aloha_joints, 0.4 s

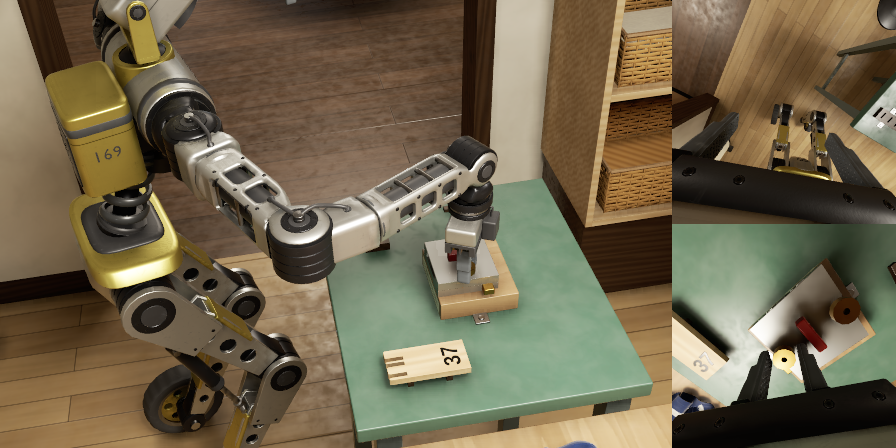R joints 91 84 -91 96 -90 90 58, 386 -475 904, 0 0 -100, 71 70 0, 33. L joints 145 43 -113 105 -49 97 -124, 360 183 1136, 0 0 -100, 0 -100 0, 110. Torso joints 358. Camera -181 -1343 1873, 29 71 -64, 90 -43 -7
[2.526, 0.749, -1.969, 1.827, -0.855, 1.698, -2.158, 1.00, 1.595, 1.467, -1.592, 1.679, -1.569, 1.576, 1.006, 0.30, 0.358]

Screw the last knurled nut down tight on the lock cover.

[2.523, 0.752, -1.971, 1.835, -0.859, 1.691, -2.156, 1.00, 1.552, 1.468, -1.554, 1.681, -1.576, 1.571, 0.113, 0.30, 0.360]
